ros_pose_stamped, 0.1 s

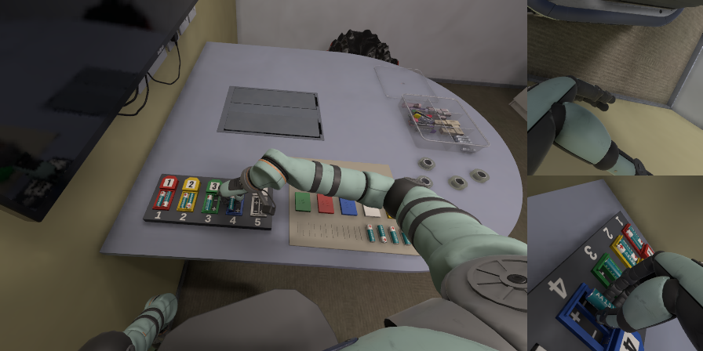R 442 -44 794, 10 2 -99, 35 93 5, 9, tips 12 29 105, 18 50 105, 3 51 105. L 109 304 469, -79 60 -5, 8 19 98, 81, tips 13 10 103, 18 -89 104, 3 -90 105. Base. Head -17 46. Camera 151 -24 1326, 54 -21 -81, -29 -96 5
right_pose: {position: {x: 0.4416, y: -0.0438, z: 0.7941}, orientation: {x: 0.181, y: 0.982, z: 0.019, w: 0.048}}
right_gripper: {position: 0.0088}
right_thumb: {thumb_x: 0.0122, thumb_y: 0.0292, thumb_z: 0.1054}
right_index: {index_x: 0.0180, index_y: 0.0502, index_z: 0.1055}
right_middle: {middle_x: 0.0030, middle_y: 0.0509, middle_z: 0.1051}
left_pose: {position: {x: 0.1091, y: 0.3045, z: 0.4685}, orientation: {x: 0.255, y: -0.678, z: -0.584, w: 0.367}}
left_gripper: {position: 0.0806}
left_thumb: {thumb_x: 0.0128, thumb_y: 0.0103, thumb_z: 0.1033}
left_index: {index_x: 0.0178, index_y: -0.0890, index_z: 0.1043}
left_middle: {middle_x: 0.0035, middle_y: -0.0895, middle_z: 0.1052}
base: {forward: 0.0000, left: 0.0000, turn_left: 0.000}
head: {pan: -0.300, tilt: 0.799}

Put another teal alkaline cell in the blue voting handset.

right_pose: {position: {x: 0.4395, y: -0.0432, z: 0.7905}, orientation: {x: 0.181, y: 0.983, z: 0.020, w: 0.034}}
right_gripper: {position: 0.0000}
right_thumb: {thumb_x: 0.0136, thumb_y: 0.0471, thumb_z: 0.0993}
right_index: {index_x: 0.0172, index_y: 0.0394, index_z: 0.1015}
right_middle: {middle_x: 0.0033, middle_y: 0.0459, middle_z: 0.1030}
left_pose: {position: {x: 0.1092, y: 0.3045, z: 0.4685}, orientation: {x: 0.255, y: -0.678, z: -0.584, w: 0.367}}
